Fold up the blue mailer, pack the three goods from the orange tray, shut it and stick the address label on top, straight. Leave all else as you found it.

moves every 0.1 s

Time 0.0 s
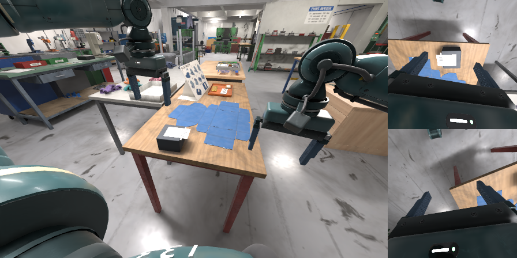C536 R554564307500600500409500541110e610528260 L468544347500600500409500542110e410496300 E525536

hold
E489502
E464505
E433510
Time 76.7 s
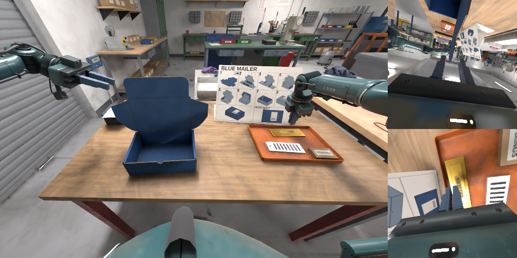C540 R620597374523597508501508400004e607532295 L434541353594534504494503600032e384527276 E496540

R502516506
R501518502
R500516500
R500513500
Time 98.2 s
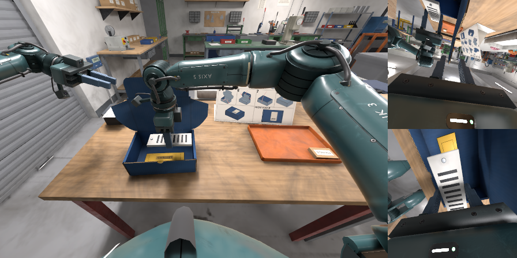C540 R478582328501600499496501600055e553519310 L435540354594534503495504600032e386527277 E496540

R468506506501499501500
R484503505501499501500
hold
hold
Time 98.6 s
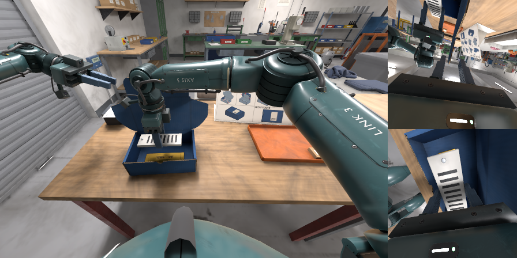C540 R471583330500600500495500600055e543522309 L435540354594534503495504600032e386527277 E496540

hold
hold
R500516501
R500534501
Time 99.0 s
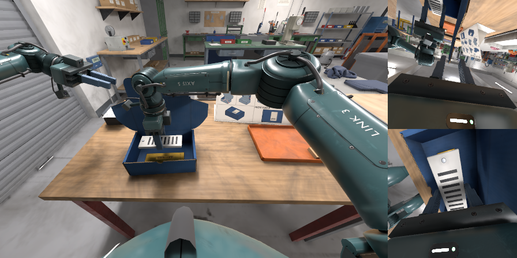C540 R472588330500600500495500600055e544523310 L435540354594534503495504600032e385527277 E496540

R500548500
R500550500
R500538500
R500521500
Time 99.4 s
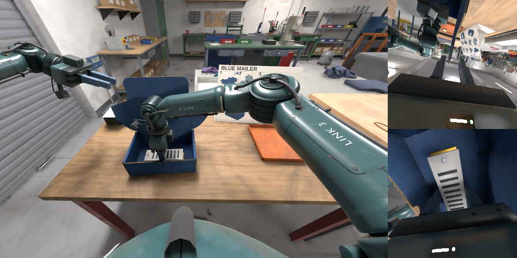C540 R471605330500600500495500600055e542533311 L435540354594534503495504600032e386527277 E496540

R500508500
R501502500500500500512
hold
hold
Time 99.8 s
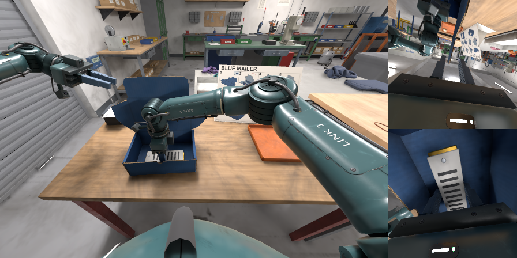C540 R472608330500600500495500600055e542534311 L435540354594534503495504600032e386527277 E496540

hold
hold
hold
hold
hold
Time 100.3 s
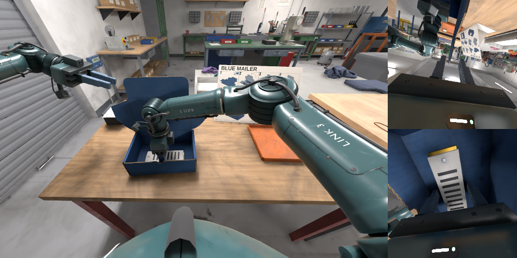C540 R472607330500600500495500600067e542534311 L435540354594534503495504600032e386527277 E496540

R500490500 L500500503498500500500
R500479500 L500500505497500500500
R500470500e501482498
R503466499500500500503e505477497 L500500501499500500500
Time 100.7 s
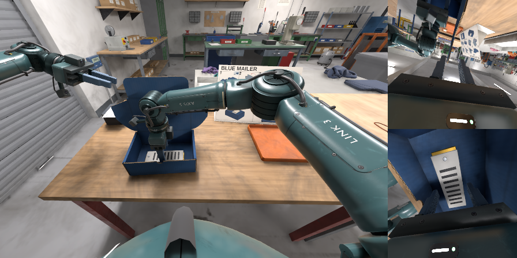C540 R472600330500600500495500600067e543530311 L435540355594534502495506600032e387527279 E496540

R519462498e521476499 L500500500
R538463497e540477500
R554470497499501500500e554480498
R562478498499502500500e560485494
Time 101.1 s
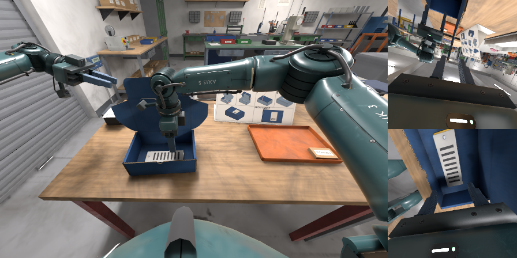C540 R486584329499600500496500600070e559520310 L435540355594534502495507600032e387527279 E496540

R566486499e563491490
R568491500499502499500e563495485
R569494500499503499500
R569496500499503499500
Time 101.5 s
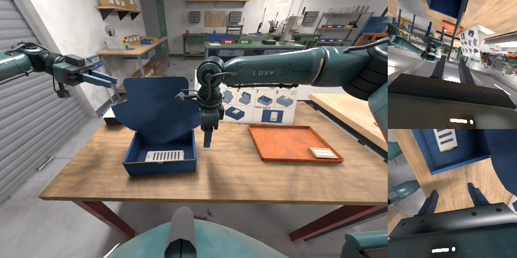C540 R511579329499600500499500600070e586517304 L435540355594534502495507600032e387527279 E496540

R569498501500503500500
R570499501500503500500
R570500502499503499500e548509465
R568501503499503499500e541509464
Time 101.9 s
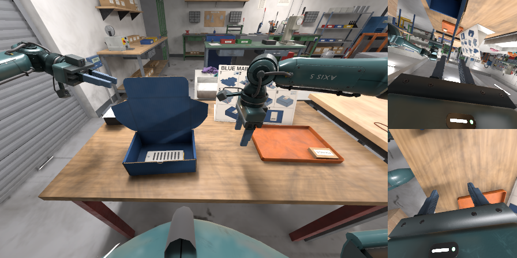C540 R545578330499600500504500600070e609521290 L435540355594534502495507600032e387527279 E496540

R568502504e537514464
R569504505500502499500e532514464
R568506506500503499500
R567507506500503499500
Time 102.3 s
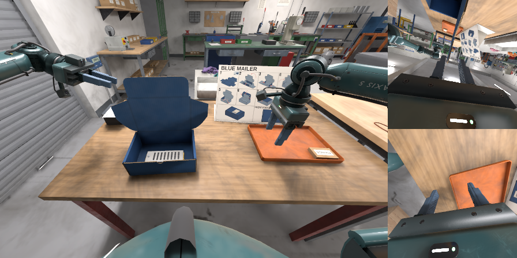C540 R575580332499600500507500600070e624527274 L435540355594534502495507600032e387527279 E496540

R567509507500503499500
R568510508500503500500
R567511509
R567511508
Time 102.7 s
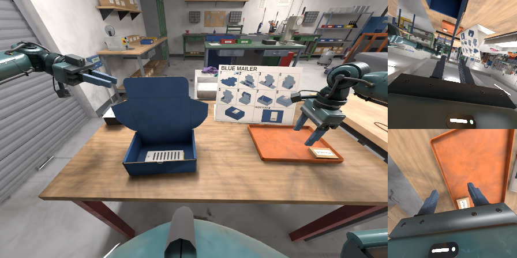C540 R604584335499600500511500599070e630533264 L435540355594534502495507600032e387527279 E496540

R566512506500500499500
R564511504e502502495
R551509501500500499500e501500497
R534506499
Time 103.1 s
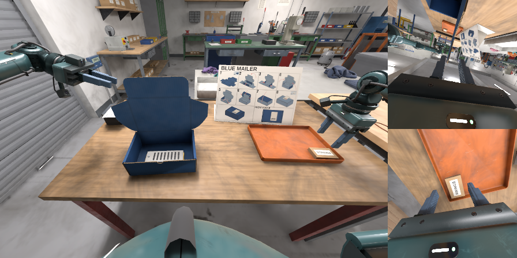C540 R630588336499600500511500599070e631535261 L435540355594534502495507600032e387527279 E496540

R517503500
R506501501
hold
hold
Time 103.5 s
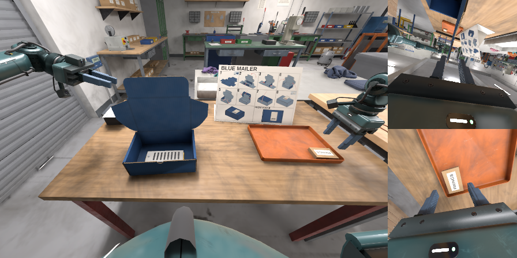C540 R635589336500600500511500599070e631535261 L435540355594534502495507600032e387527279 E496540

R501504498499500500460
R502508495498499500460
R503511493497498500460
R503511493496498500460
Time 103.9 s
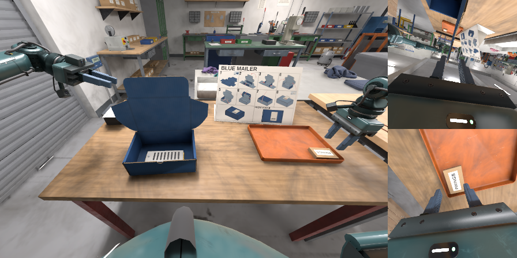C540 R636592335500600498510502599052e631536261 L435540355594534502495507600032e387527279 E496540

R503511492496499500460
R503512492496499500468
R503512492496498501500
R502512493497498501500
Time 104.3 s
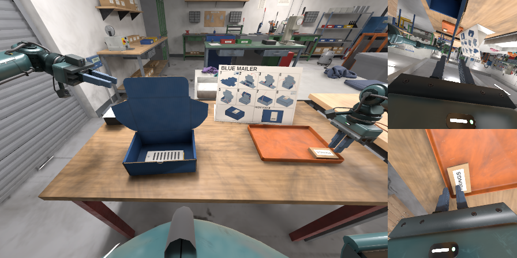C540 R637597331499600491507509599012e631537261 L435540355594534502495507600032e387527279 E496540

R502516496
R501519499
R500516500
R500512500
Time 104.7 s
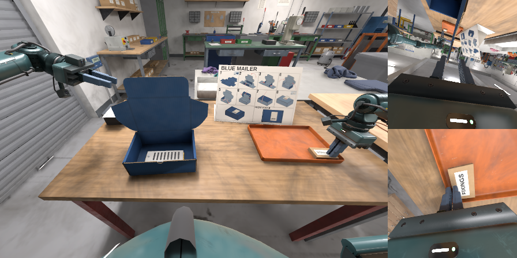C540 R637605330499599490506510599004e631538262 L435540355594534502495507600032e387527279 E496540

R500509500
R500507500
R500504500
R500503500499500500505
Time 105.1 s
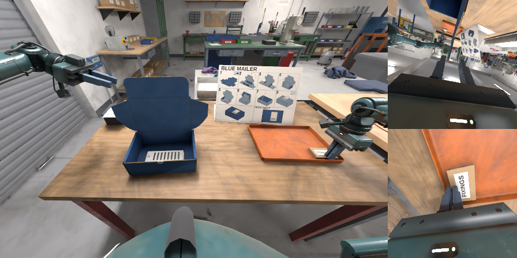C540 R638607330499600490506510599004e631539262 L435540355594534502495507600032e387527280 E496540

R500503501
R500503501500500500504
R500503502500500500500
R501503502499500500504
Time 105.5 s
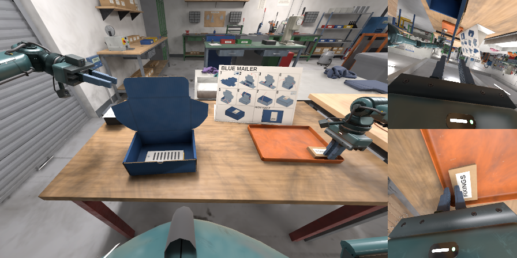C540 R638607331499600490506510599012e631539263 L435540355594534502495507600032e387527280 E496540

hold
R501503501
R501500501
R501495501
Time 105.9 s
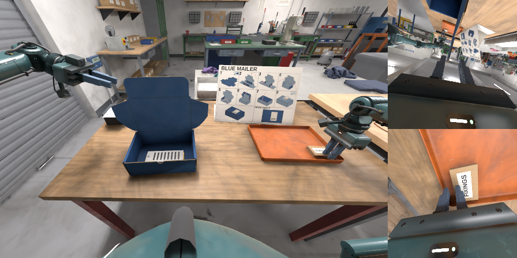C540 R638607331499599489506511599016e630539264 L435540355594534502495507600032e387527280 E496540

R500489501
R500484501501500500540
R500481508504500500540
R501480515507500499540
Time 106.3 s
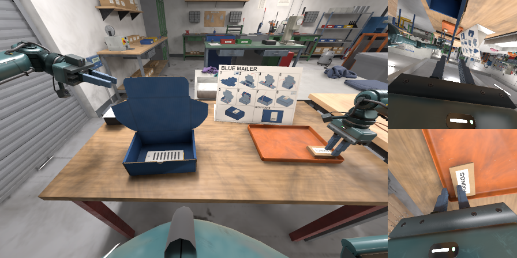C540 R638600333499600492506508599026e630538263 L435540355594534502495507600032e387527279 E496540

R501482516507500499540
R501486512505500500535
R501492507503500500500
hold
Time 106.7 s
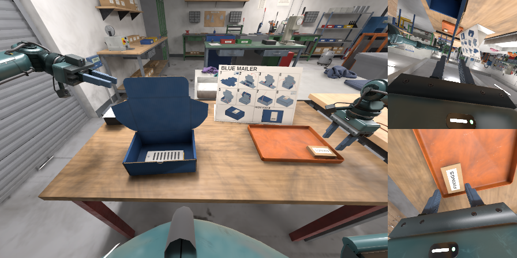C540 R638594338500600500506500600062e630536264 L435540355594534502495507600032e387527279 E496540

hold
hold
R499512501500500500497e499498502
R498524502
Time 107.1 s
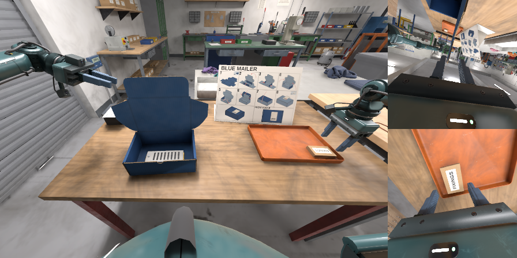C540 R638595338500600500506500600070e630536264 L435540355594534502495507600032e387527279 E496540

R499531502
R500532501
R500524500
R500515500
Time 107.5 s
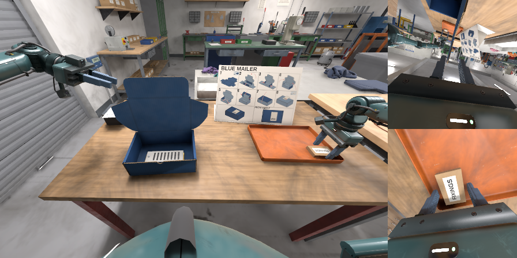C540 R638609339500600500506500600067e629539266 L435541355594534502495507600032e387527279 E496540

R500506500
hold
R500500500
R500500500500500500497
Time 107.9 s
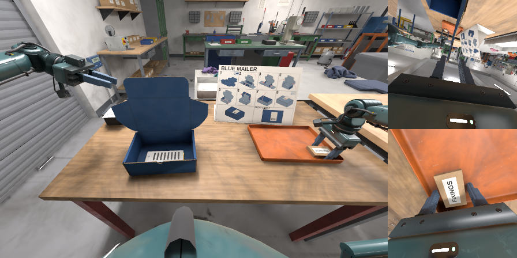C540 R638611339500600500506500600067e629539266 L435541355594534502495507600032e387527279 E496540

hold
R500500500500500500497
hold
R500500500500500500497
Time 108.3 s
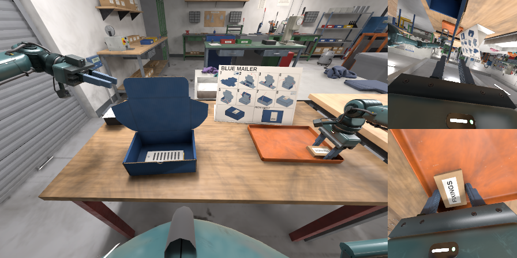C540 R638611339500600500506500600058e629539266 L435541355594534502495507600032e387527279 E496540

hold
R500500500500500500497
hold
R500500500500500500497
hold
R500500500500500500497
hold
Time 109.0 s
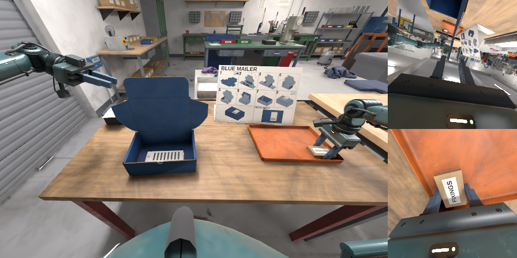C540 R638611339500600500506500600053e629539266 L435541355594534502495507600032e387527279 E496540

R500500500500500500497
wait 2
R500494500
R500487500
R500477500
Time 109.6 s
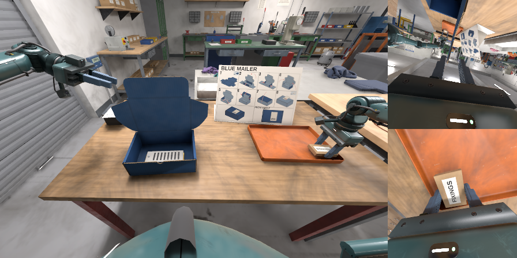C540 R638607339500600500506500600053e629539266 L435541355594534502495507600032e387527279 E496540

R495470499
R473472495
R449478490
R437480488
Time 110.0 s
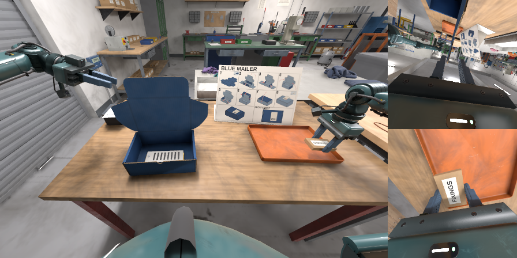C540 R623596336500600500506500600053e631537262 L435541355594534502495507600032e387527279 E496540

R434481488
R434482489500499501500e497492506
R434483490e494489513
R433484490499499501500e491487519
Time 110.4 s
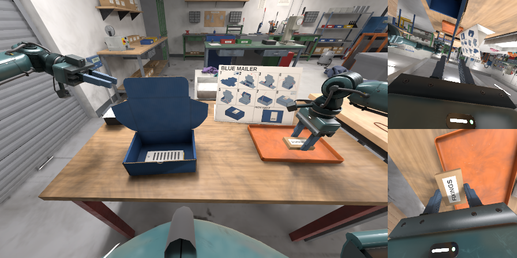C540 R598588332500600501505499600053e630534263 L435541355594534502495507600032e387527279 E496540

R432486491499498500500e488486524
R432487492e483483529
R432488492500499501500
R432489494500498501500
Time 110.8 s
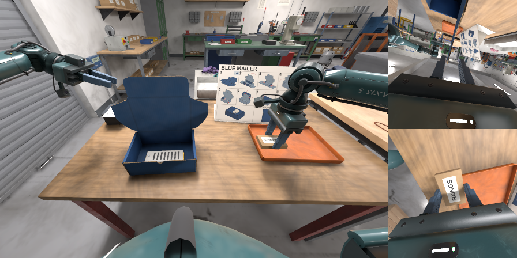C540 R566582327501600500503500600053e623527275 L435540355594534502495507600032e387527279 E496540

R432491495
R432493496500499501500e462482538
R432494497500499501500e456482537
R431495499500498501500e450485536
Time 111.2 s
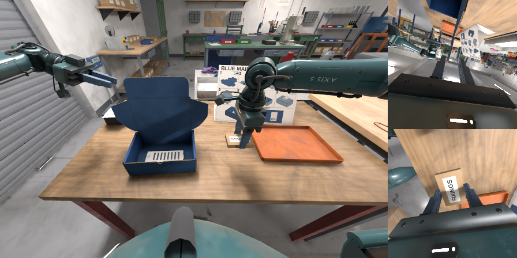C540 R536579326500600500500500600053e607520292 L435540355594534502495507600032e387527279 E496540

R431498500e446489533
R431500501500498501500e443493529
R432501503e440497525
R432502504500499500500e437499520
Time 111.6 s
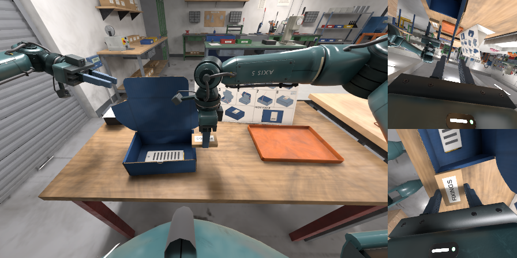C540 R506579326500600499498501600053e582516305 L435540355594534502495507600032e387527279 E496540

R432504506500498500500e435503515
R433507507501498501500e435507510
R436509508e437511505
R449508508501499501500e449510500
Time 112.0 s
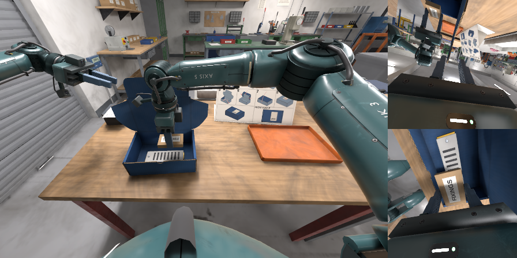C540 R478582328500600499496501600053e553519310 L435540355594534502495507600032e387527279 E496540

R466506506
R483502505
R494500503
hold
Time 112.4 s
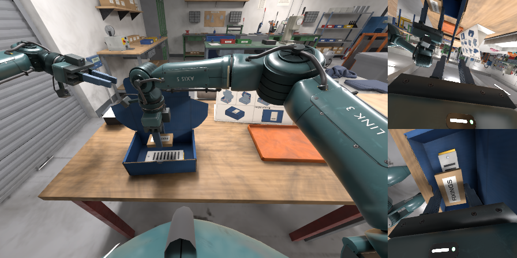C540 R471583330500600500495500600053e543521309 L435540355594534502495507600032e387527279 E496540

hold
hold
R500514500
R499530500
R499541500
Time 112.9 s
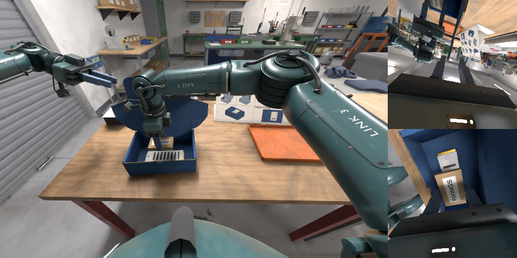C540 R471589330500600500495500600053e543524310 L435540355594534502495507600032e387527279 E496540

R500543500
R500533500500499500500
R500518501
R500506501
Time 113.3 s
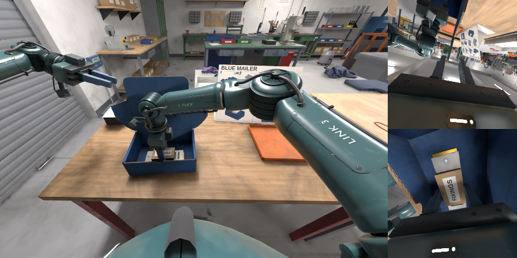C540 R471603330500600500495500600053e542531311 L435540355594534502495507600032e387527279 E496540

R500502500500500500513
hold
R500500500
hold
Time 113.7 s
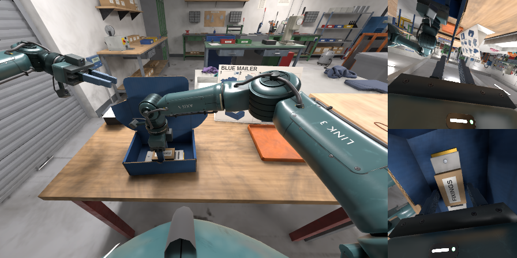C540 R471604330500600500495500600066e542532311 L435540355594534502495507600032e387527279 E496540

hold
hold
R500490500
R500480500
R500472500
